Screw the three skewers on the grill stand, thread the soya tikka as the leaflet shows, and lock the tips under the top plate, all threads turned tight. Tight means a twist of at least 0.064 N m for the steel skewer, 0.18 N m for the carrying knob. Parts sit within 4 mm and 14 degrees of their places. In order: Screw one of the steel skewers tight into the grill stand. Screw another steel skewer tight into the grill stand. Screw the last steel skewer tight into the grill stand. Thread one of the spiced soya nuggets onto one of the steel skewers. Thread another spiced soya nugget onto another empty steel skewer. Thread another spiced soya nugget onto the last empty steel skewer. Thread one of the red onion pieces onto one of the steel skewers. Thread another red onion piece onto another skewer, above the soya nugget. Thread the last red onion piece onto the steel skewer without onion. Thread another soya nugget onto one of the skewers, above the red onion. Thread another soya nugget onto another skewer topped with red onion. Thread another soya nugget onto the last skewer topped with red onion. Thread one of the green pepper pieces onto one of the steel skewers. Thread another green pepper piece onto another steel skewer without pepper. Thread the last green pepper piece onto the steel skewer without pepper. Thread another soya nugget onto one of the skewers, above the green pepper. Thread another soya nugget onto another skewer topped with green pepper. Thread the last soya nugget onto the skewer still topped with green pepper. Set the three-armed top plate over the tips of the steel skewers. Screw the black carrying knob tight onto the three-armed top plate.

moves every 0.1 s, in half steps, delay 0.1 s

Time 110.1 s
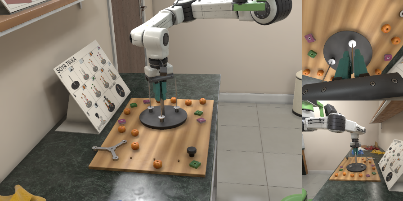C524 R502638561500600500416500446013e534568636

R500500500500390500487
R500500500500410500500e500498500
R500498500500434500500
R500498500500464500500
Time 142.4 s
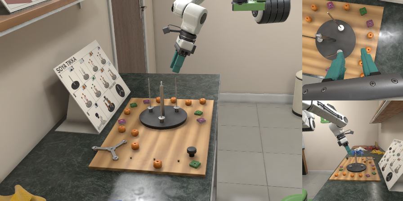C524 R519623599461592493482500598039e586538663

R550510521500434500500
R549526519500438500500
R541556516500448500500
R529584511500462500500
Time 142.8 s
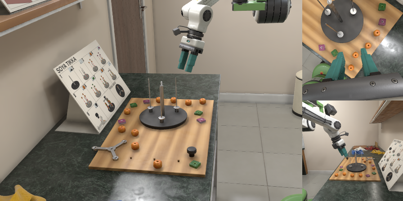C524 R530629604469592475438500578039e608542665

R516604506500478500500
R505606502
R502582499
R503552501
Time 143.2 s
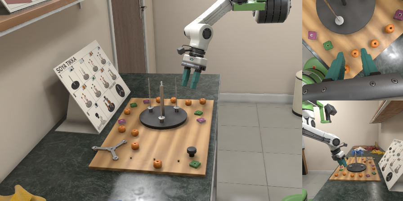C524 R532650605471592472430500572039e606558667

R501524502
hold
hold
hold
R499508503
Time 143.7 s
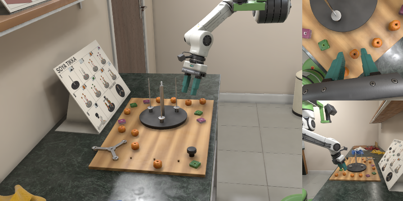C524 R532653605471592472430500572039e606560667

R499522503
R499540503
R499550503
R500544500
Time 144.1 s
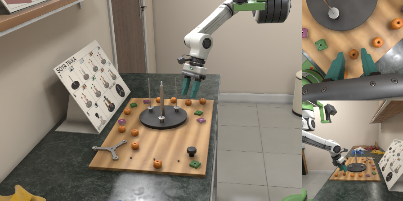C524 R532659605471592472430500572039e605566667

R500530500
R500514500
hold
hold
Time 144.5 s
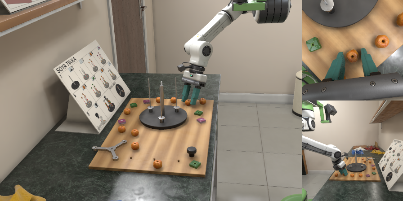C524 R532664606471592472430500572039e604569666

R500500500500500500497
hold
hold
hold
R500500500500500500497
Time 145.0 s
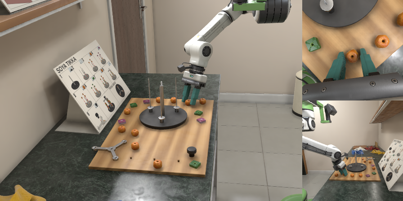C524 R532665606471592472430500572036e604569666

hold
R500498500500500500497
hold
R500500500500500500497
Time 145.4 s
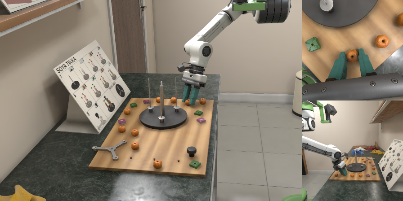C524 R532664606471592472430500572030e604569666

hold
R502500499500500500497
hold
R500500500500500500497
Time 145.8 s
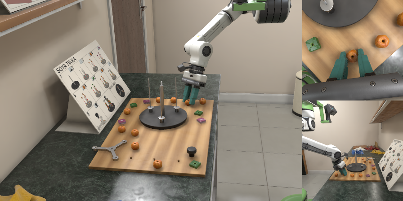C524 R532664606471592472430500572026e604569666

R500500500500500500497
R500500500500500500497
R500500500500500500497
R500500500500500500497
hold
R500500500500500500497
hold
R500502500
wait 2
R500486500
R500466500500498500500
R497436495500492500500
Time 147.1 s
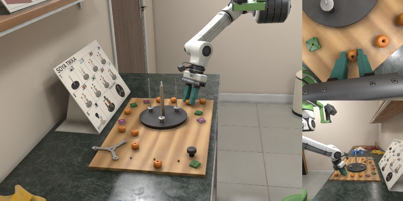C524 R532662606471592472430500572026e605566667

R492414488500484500500
R484410476500468500500
R479418464500452500500
R474428455500440500500
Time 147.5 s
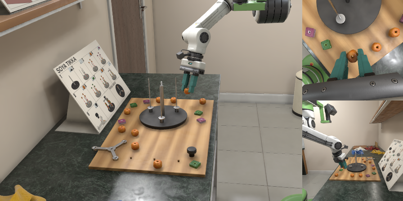C524 R530646602477592468419500559026e600553667

R473434453500436500500
R472438454499436498500
R472438454499436498500
R472438454498436501500
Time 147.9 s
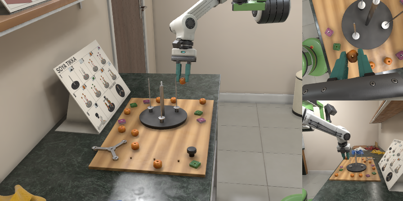C524 R524632592494592461401500516026e585550665

R475440456498438501500
R479450464500448500500
R482466471500460500500
R489490481500474500500
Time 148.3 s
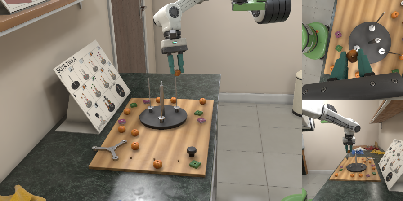C524 R519621585509592461402500479026e574549661

R496512491500488500500
R498514496500496500500
hold
hold
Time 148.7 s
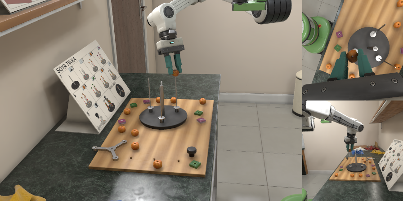C524 R518621582514592463406500467026e568550660

hold
R503508501
R503516501
R502522499
R500526500
